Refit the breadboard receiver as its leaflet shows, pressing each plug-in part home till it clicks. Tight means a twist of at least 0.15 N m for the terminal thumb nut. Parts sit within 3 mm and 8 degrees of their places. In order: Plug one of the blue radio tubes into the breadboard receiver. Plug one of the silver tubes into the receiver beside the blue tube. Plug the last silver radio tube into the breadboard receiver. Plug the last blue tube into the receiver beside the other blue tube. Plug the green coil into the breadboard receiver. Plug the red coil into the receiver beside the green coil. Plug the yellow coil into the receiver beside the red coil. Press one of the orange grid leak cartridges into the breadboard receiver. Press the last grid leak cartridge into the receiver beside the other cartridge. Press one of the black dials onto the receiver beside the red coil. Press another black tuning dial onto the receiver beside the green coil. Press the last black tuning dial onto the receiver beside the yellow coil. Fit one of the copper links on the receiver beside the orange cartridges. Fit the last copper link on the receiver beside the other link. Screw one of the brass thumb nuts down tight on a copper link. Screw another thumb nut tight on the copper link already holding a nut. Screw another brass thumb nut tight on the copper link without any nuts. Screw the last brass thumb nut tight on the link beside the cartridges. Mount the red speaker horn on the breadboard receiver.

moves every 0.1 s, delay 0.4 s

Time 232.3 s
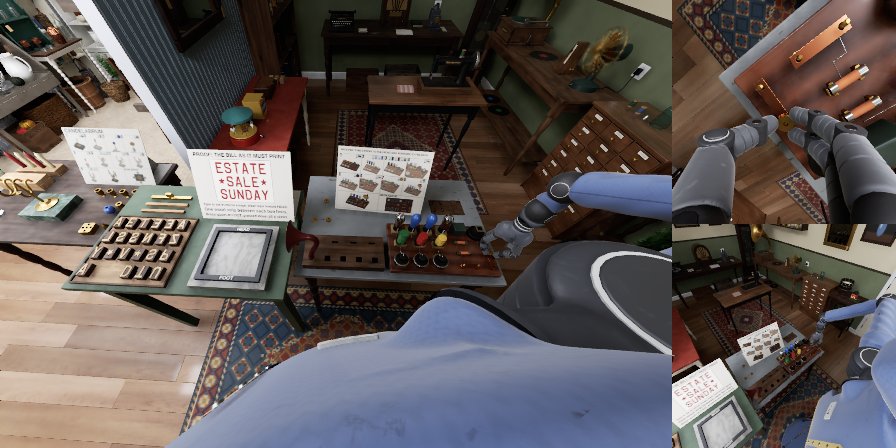C554 R661699364500600500424500565014t500480676i515517677m485517678e694547284 E480554

R464480509500491500500e498505511
R450475513500487500500t500491500e496504521
R441473515500483500500i500504500e494503530
R439474516499482500500e493505536
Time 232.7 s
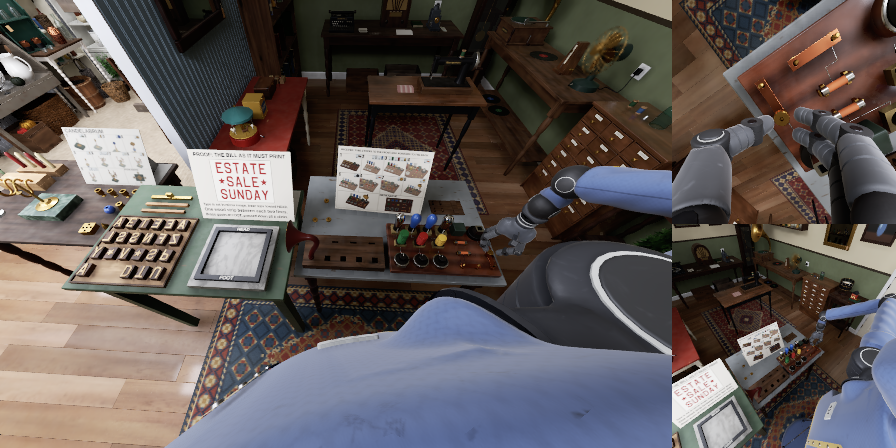C554 R659693365500600501420499560031t500472676i515525677m485526678e694546281 E480554

R438476517499481500500e490507541
R438477517500479500500
R438478517500478500500
R437480517499478500500
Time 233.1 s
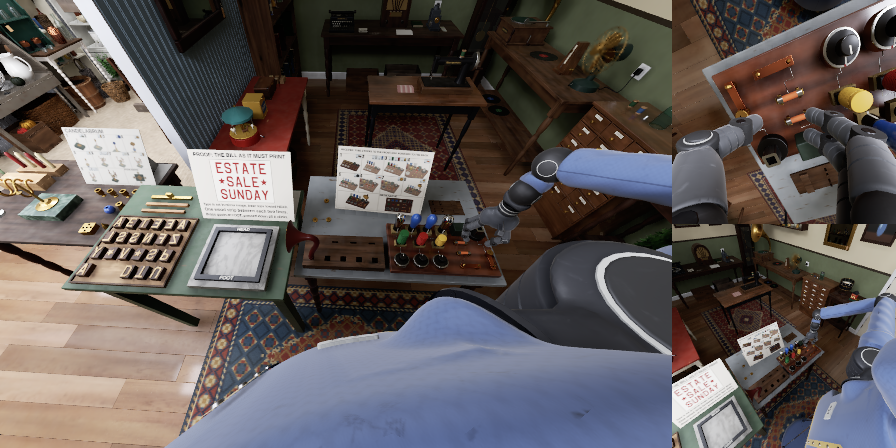C554 R638682370500600501410499543055t500460676i515538678m485538678e693547288 E480554

R436483518499478500500
R436486518500477500500
R436488519500476500500e470502558
R436492519500477500500
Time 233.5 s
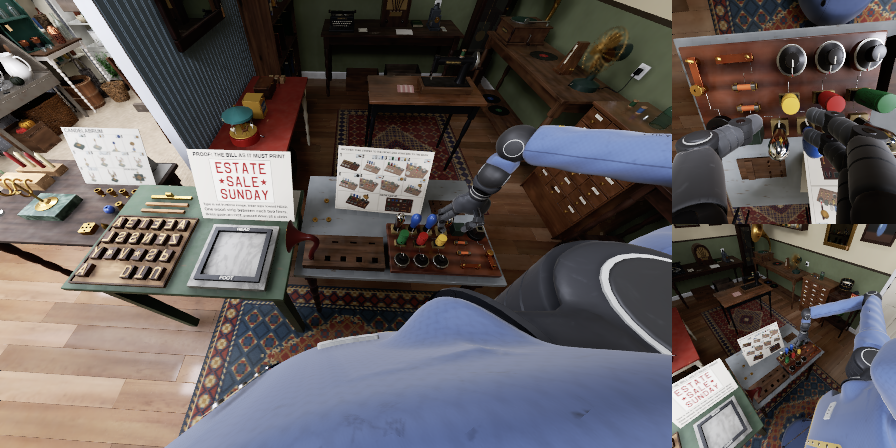C554 R612672378500600501401500513056t500460676i515538678m485539678e688550306 E480554

R435496520500477500500
R436502518500477500500
R435507520500477500500e453504555
R437511519500478500500e451503551
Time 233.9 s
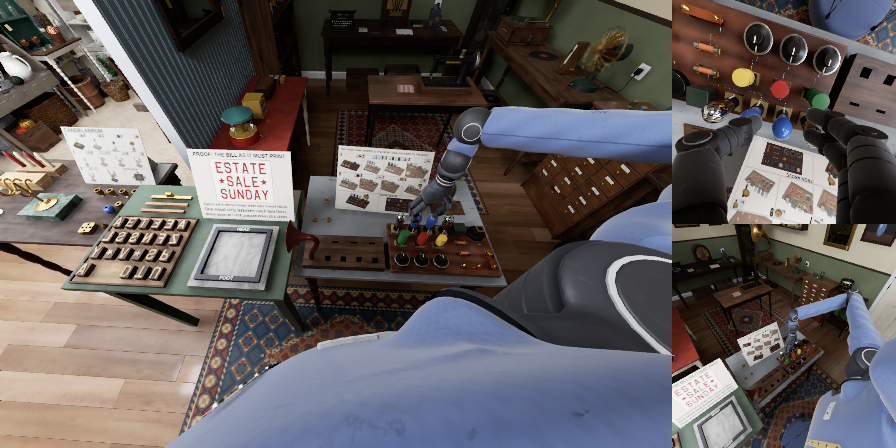C554 R585666386500600501402500479056t500460676i515538678m485539678e677552331 E480554

R438515519500479501500e448497548
R441518518500480501500e448498543
R441520518501481501500e447503539
R441523518501482501500
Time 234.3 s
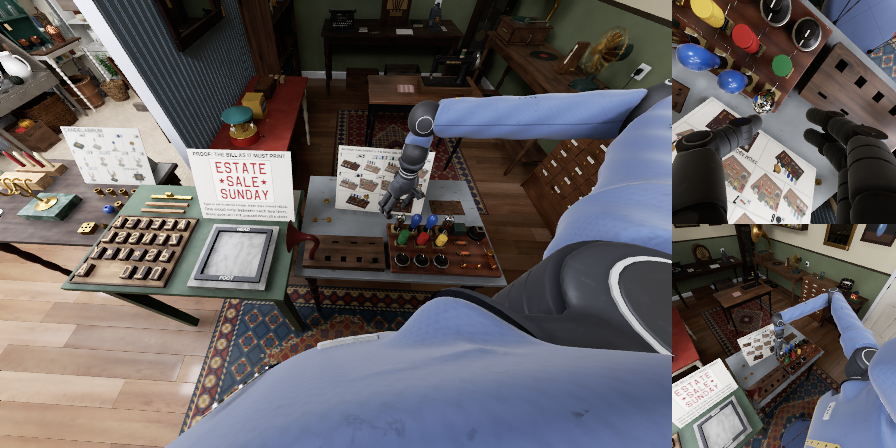C554 R558668394500600500415500448056t500460676i515538678m485539678e657553356 E480554

R440525518501483501500
R441527518501485500500
R443528517501490500500
R447528515e449517519
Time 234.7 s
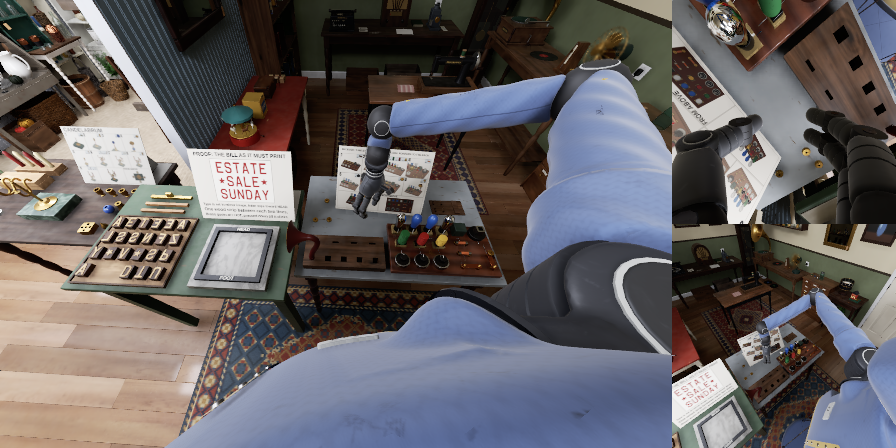C554 R532676402500600499434499425056t500460676i515538678m485539678e634553376 E480554

R455528512501499501500e456515514
R464527510
R479526506
R491526502
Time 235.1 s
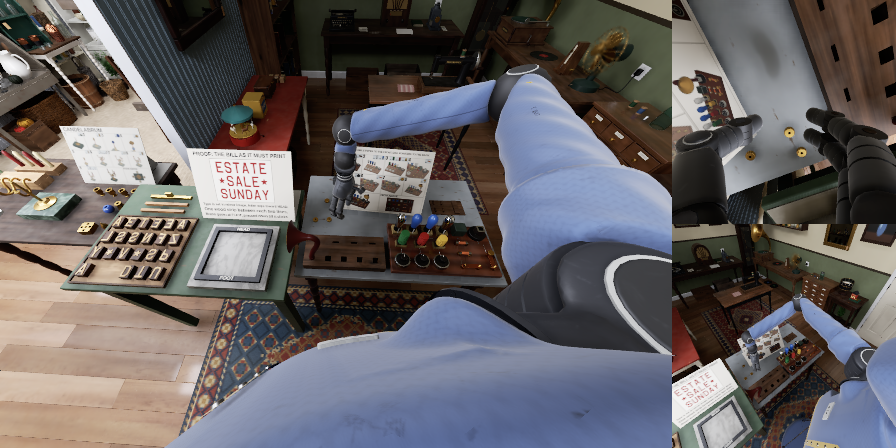C554 R508687409500600499449499414056t500460676i515538678m485539678e608560388 E480554

R498520500
R500514499
R500507499
R499504499501500500500
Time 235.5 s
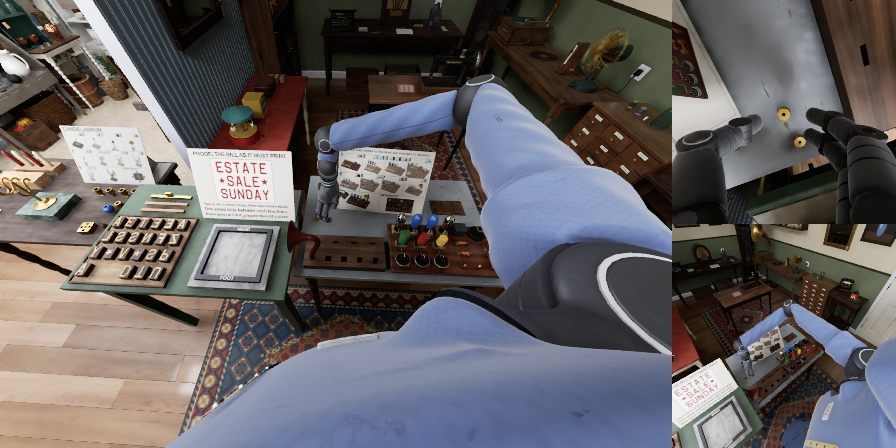C554 R495699413500600499449499414056t500460676i515538678m485539678e592567393 E480554

hold
hold
hold
hold
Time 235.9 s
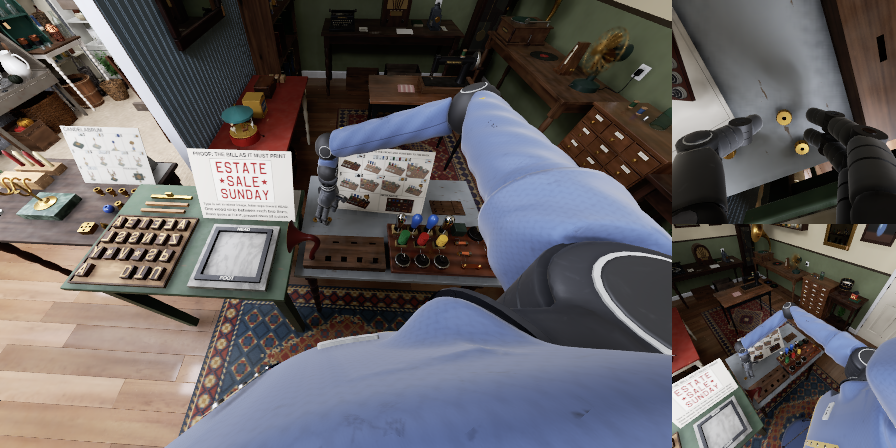C554 R495704413500600499449499414056t500460676i515538678m485539678e590571393 E480554

R500500499
R501500499
hold
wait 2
R499501499t500505500i500495500m500495500
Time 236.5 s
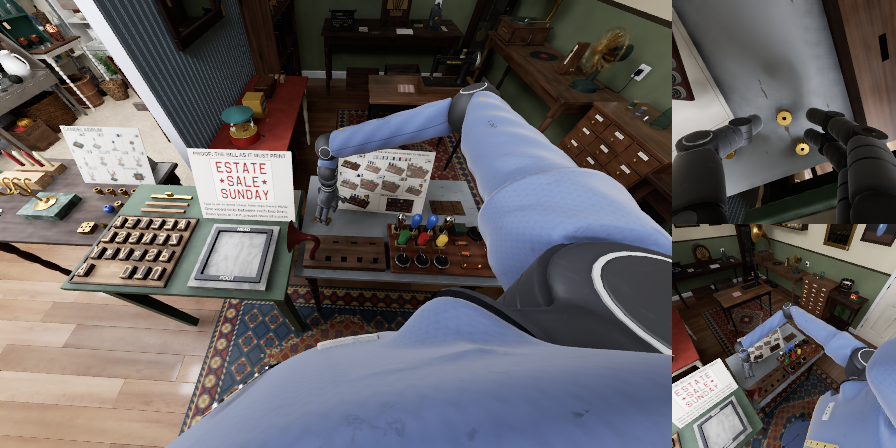C554 R495704413500600500449500414056t500460676i515538678m485539678e590571393 E480554

R499503500
R499505501i500495500m500495500
R499506501t500505500i500495500m500495500
R499505499t500505500i500495500m500495500
R500505498i500495500m500495500
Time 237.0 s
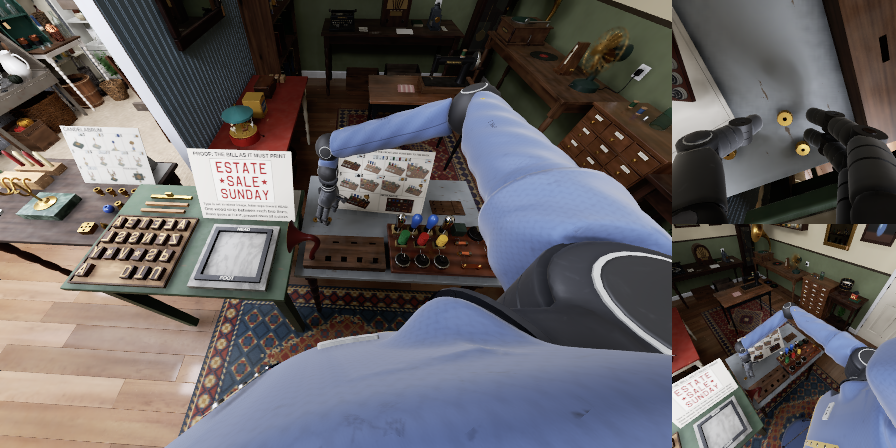C554 R495704413500600500449500414055t500461676i515538678m485538678e590571393 E480554

R500505499t500504500i500495500m500495500
R500506499t500504500i500495500m500495500
R499505499t500504500i500495500m500495500
R499505499t500504500i500495500m500495500
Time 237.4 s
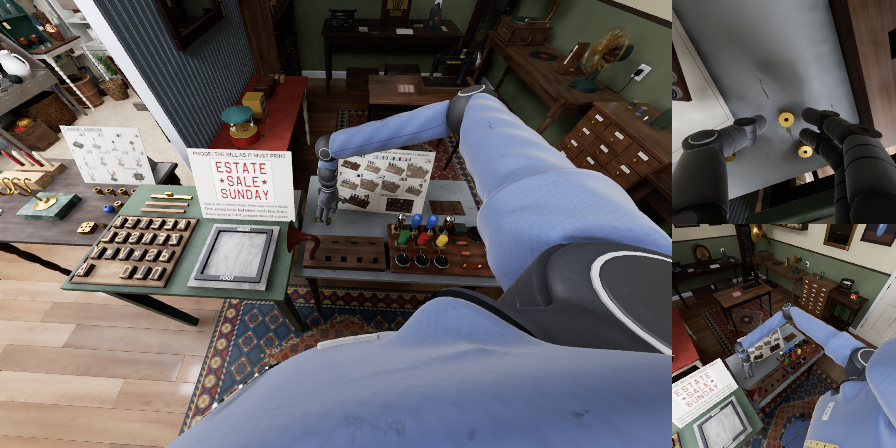C554 R495707414500600500449500414042t500467676i515531678m485532678e589572393 E480554

R499505499t500504500i500495500m500495500
R500506499t500504500i500495500m500495500
R500505499t500504500i500495500m500495500
R500505499t500504500i500495500m500495500
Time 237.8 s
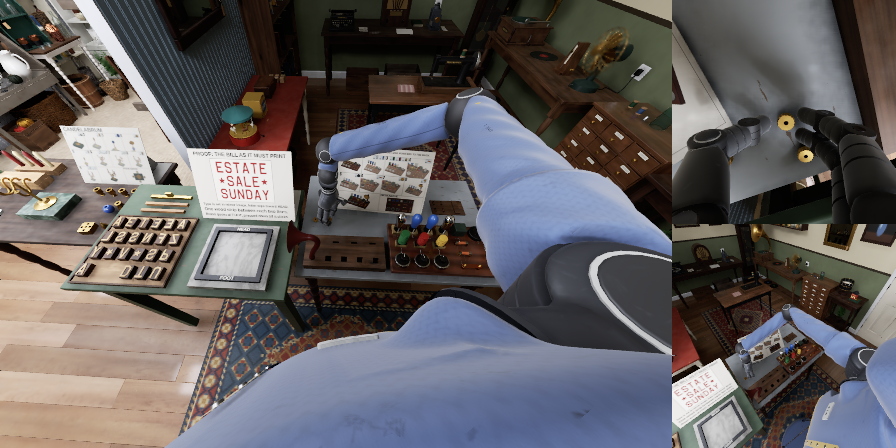C554 R495709414500600500449500414031t500472676i515525678m485526678e589574392 E480554

R500500499t500504500i500495500m500495500
Rt500504500i500495500m500495500
Rt500504500i500495500m500495500
Rt500501500i500499500m500499500
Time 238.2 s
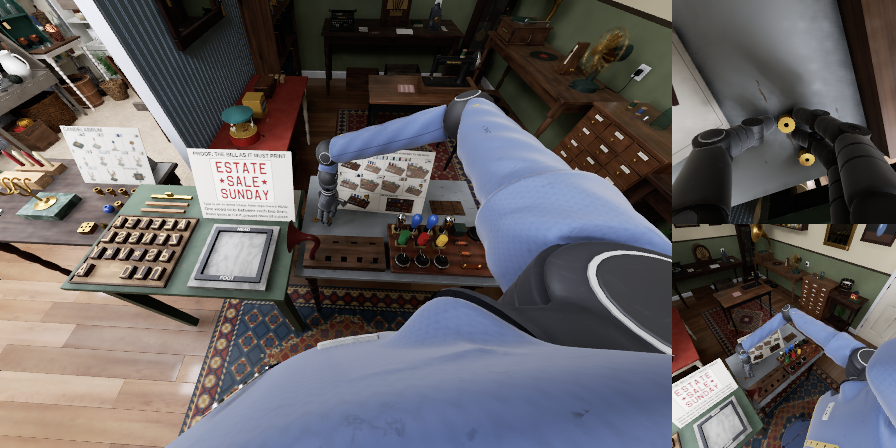C554 R495711414500600500449500414021t500477676i515520678m485520678e589575392 E480554

Rt500503499i500498499m500498499
hold
Rt500506498i500496498m500496498
Rt500509496i500493497m500493497
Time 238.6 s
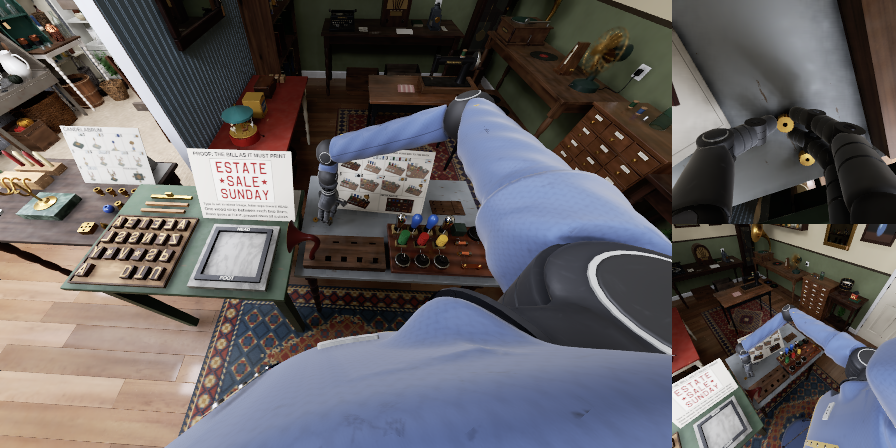C554 R495711414500600500449500414014t500480677i515516679m485516679e589575392 E480554

hold
Rt500509497i500492498m500493498
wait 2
Rt500509497i500493497
R500498499
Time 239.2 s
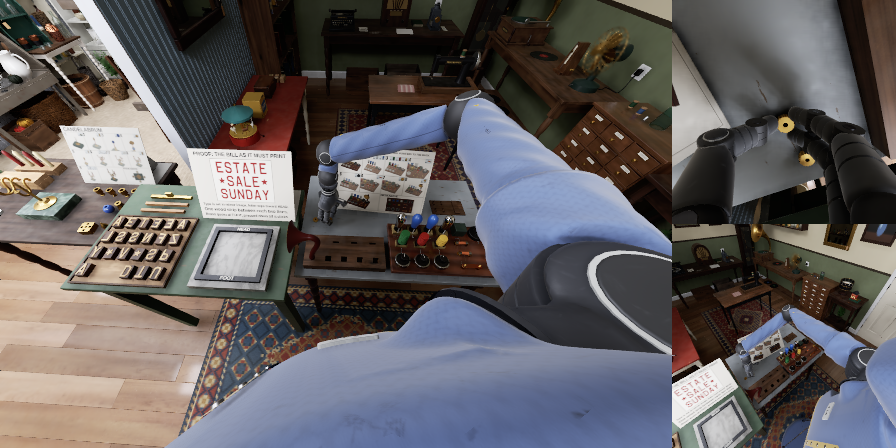C554 R495711414500600500449500414012t500481676i515515678m485516678e589575392 E480554

R500492498
R505486496
R518482490
R532480482
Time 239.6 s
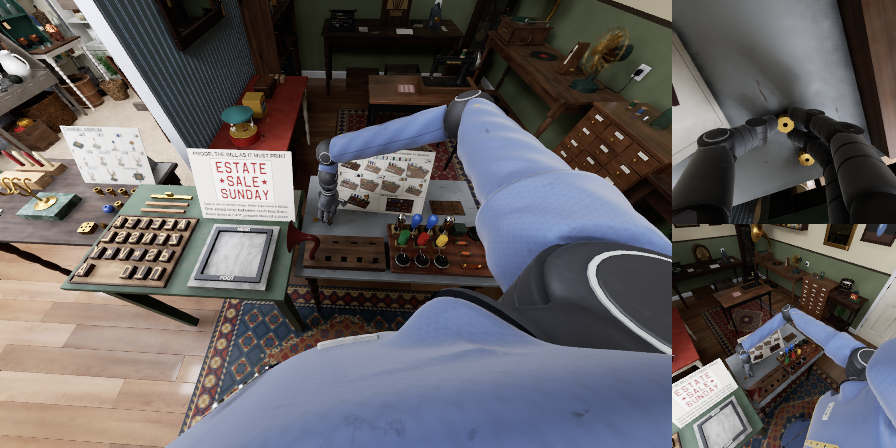C554 R495711414500600500449500414012t500481676i515515678m485515678e589575392 E480554

R543476475
R550472471500499500500e556480482
R552470469499495500500e557477479
R552471469499489500500e554478476
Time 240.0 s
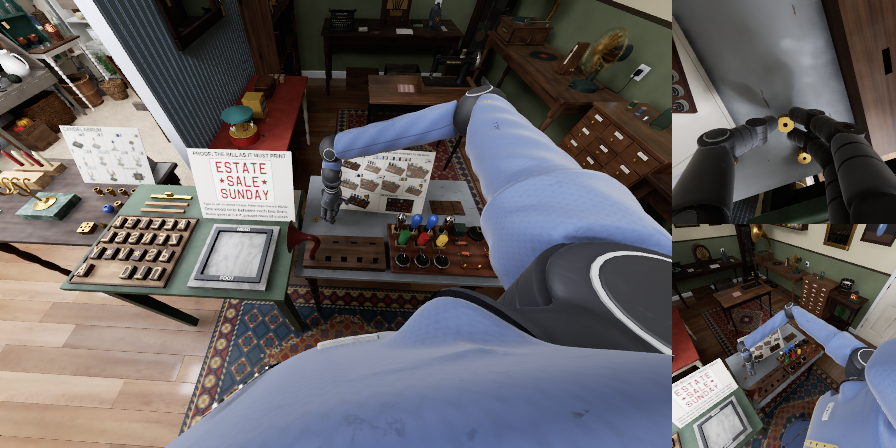C554 R500704411500600500449500414012t500481676i515515678m485515678e594572391 E480554

R552473469499483499500
R553473469499477499500
R554474468499473499500
R554477468499472499500
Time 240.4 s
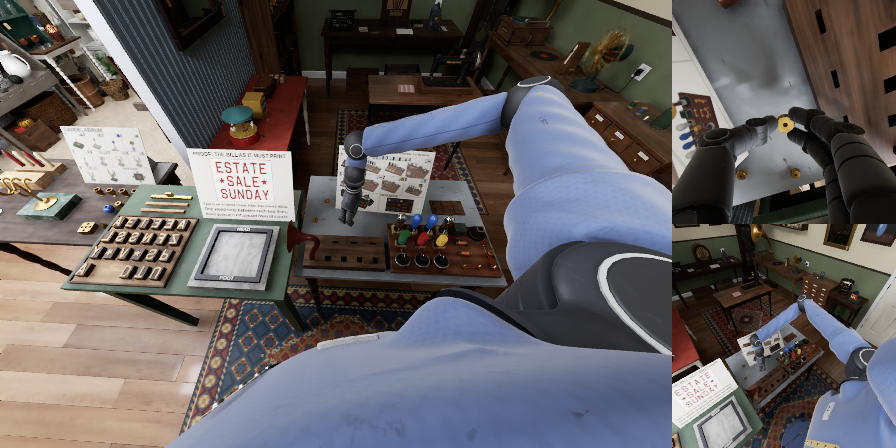C554 R521692400499600501454500411012t500481676i515515678m485515678e616564385 E480554

R555479469499470500500e556485453
R557481470499468500500e554486448
R558484470499468499500
R559487471499467499500
